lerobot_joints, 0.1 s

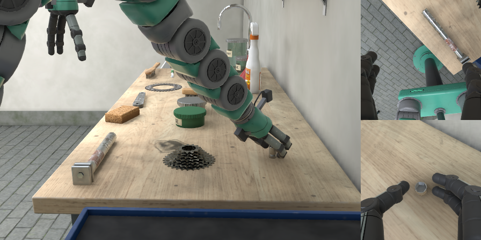R joints 13 11 1 27 3 -1 86, 771 -384 28, 70 -16 -70, -23 -97 -1, 34, tips 0 -26 146, 12 25 146, -12 25 146. L joints -15 6 -2 16 4 33 95, 531 49 253, 0 0 -100, -22 -98 0, 126, tips 0 75 145, 12 -74 147, -12 -74 147. Camera -90 -794 379, 75 60 -29, 62 -78 -2
{"right_j1.pos": 13.0, "right_j2.pos": 10.6, "right_j3.pos": 0.7, "right_j4.pos": 26.7, "right_j5.pos": 3.4, "right_j6.pos": -1.4, "right_j7.pos": 86.1, "right_grip.pos": 27, "right_thumb_x.pos": 0.0, "right_thumb_y.pos": -26.4, "right_thumb_z.pos": 145.5, "right_index_x.pos": 11.5, "right_index_y.pos": 25.2, "right_index_z.pos": 146.2, "right_middle_x.pos": -11.5, "right_middle_y.pos": 25.1, "right_middle_z.pos": 146.3, "left_j1.pos": -15.3, "left_j2.pos": 5.8, "left_j3.pos": -2.2, "left_j4.pos": 15.9, "left_j5.pos": 4.3, "left_j6.pos": 33.1, "left_j7.pos": 94.7, "left_grip.pos": 100, "left_thumb_x.pos": 0.0, "left_thumb_y.pos": 75.2, "left_thumb_z.pos": 145.4, "left_index_x.pos": 11.5, "left_index_y.pos": -74.1, "left_index_z.pos": 146.5, "left_middle_x.pos": -11.5, "left_middle_y.pos": -74.1, "left_middle_z.pos": 146.5}

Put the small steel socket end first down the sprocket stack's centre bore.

{"right_j1.pos": 14.2, "right_j2.pos": 11.5, "right_j3.pos": -0.9, "right_j4.pos": 23.3, "right_j5.pos": 4.8, "right_j6.pos": 5.5, "right_j7.pos": 87.0, "right_grip.pos": 27, "right_thumb_x.pos": 0.0, "right_thumb_y.pos": -26.2, "right_thumb_z.pos": 145.6, "right_index_x.pos": 11.5, "right_index_y.pos": 25.3, "right_index_z.pos": 146.1, "right_middle_x.pos": -11.5, "right_middle_y.pos": 24.9, "right_middle_z.pos": 146.4, "left_j1.pos": -15.3, "left_j2.pos": 5.8, "left_j3.pos": -2.2, "left_j4.pos": 15.9, "left_j5.pos": 4.3, "left_j6.pos": 33.1, "left_j7.pos": 94.7, "left_grip.pos": 100, "left_thumb_x.pos": 0.0, "left_thumb_y.pos": 75.2, "left_thumb_z.pos": 145.4, "left_index_x.pos": 11.5, "left_index_y.pos": -74.1, "left_index_z.pos": 146.5, "left_middle_x.pos": -11.5, "left_middle_y.pos": -74.1, "left_middle_z.pos": 146.5}
